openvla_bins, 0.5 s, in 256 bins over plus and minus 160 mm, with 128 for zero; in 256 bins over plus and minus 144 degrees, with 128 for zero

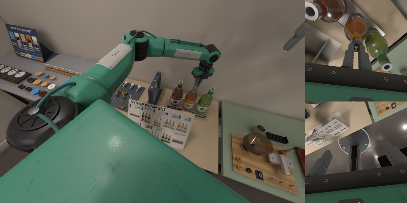R 350 -98 217, 0 58 81, 82 47 -34, 110. L 295 -118 719, 1 59 81, 98 -15 10, 10. Base. Head 35 54. Camera 830, 0 -58 -82

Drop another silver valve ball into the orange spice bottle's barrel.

128 128 128 128 128 128 255 128 131 132 128 128 128 1 128 128 128 128 128
